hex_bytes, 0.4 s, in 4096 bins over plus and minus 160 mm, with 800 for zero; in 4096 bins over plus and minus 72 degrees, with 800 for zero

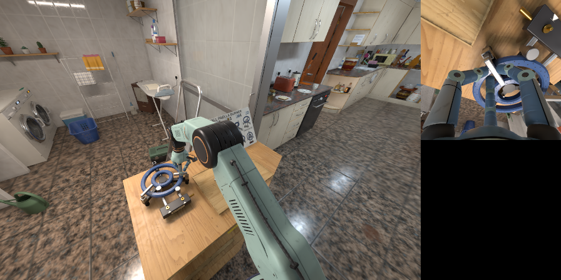R -160 608 535, -1 100 -5, -81 -4 -59, 14, tips 0 -13 145, 17 10 147, -11 4 145. Base. Camera 713, 0 59 81, 100 0 0

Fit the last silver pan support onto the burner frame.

A504FC6DF8C779D8ECC2180078780F83181E7FB78985480F800800800
